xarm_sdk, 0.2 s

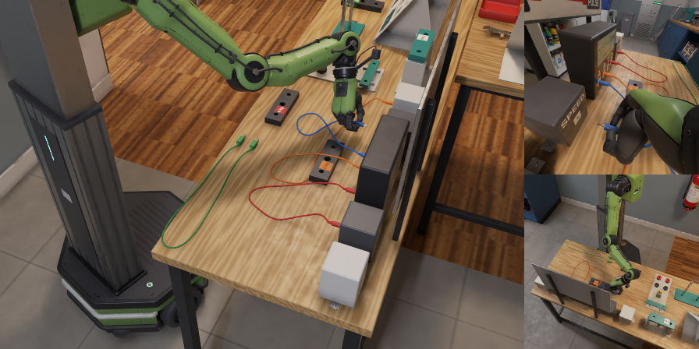R 436 -571 42, 25 -32 -91, -94 -30 -15, 1, tips 18 35 106, 18 56 108, 7 45 64, -10 42 57. Base. Camera -606 -1188 1042, 52 48 -71, 68 -73 0
arm.set_servo_cartesian([436.3, -570.7, 42.2, -170.4, -22.4, -76.1])
arm.set_gripper_position(8)
arm.move_thumb(18.1, 34.6, 106.3)
arm.move_index(18.5, 56.2, 108.2)
arm.move_middle(6.7, 44.8, 63.9)
arm.move_ring(-10.0, 42.5, 57.4)
base.move(0.0, 0.0, 0.0)

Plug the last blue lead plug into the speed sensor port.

arm.set_servo_cartesian([438.1, -575.0, 42.1, -170.2, -22.2, -76.2])
arm.set_gripper_position(1)
arm.move_thumb(18.8, 38.0, 105.0)
arm.move_index(19.4, 51.6, 105.7)
arm.move_middle(6.7, 44.8, 64.0)
